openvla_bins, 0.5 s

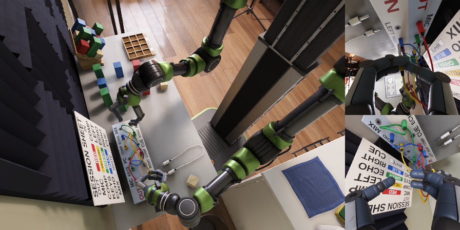R -189 32 811, -21 87 44, 97 25 -4, 28, tips 0 -23 130, 12 22 130, -12 22 131. L -94 236 802, -35 -32 88, -93 5 -36, 0, tips 0 9 129, 12 -1 127, -12 -13 131. Base. Camera 1747, 7 -44 -89

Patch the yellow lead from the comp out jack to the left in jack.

125 128 130 128 128 128 56 128 128 128 128 128 128 128 128 128 124 135 146 129 128 128 0 128 128 128 128 129 127 128 128 128 128 128 128
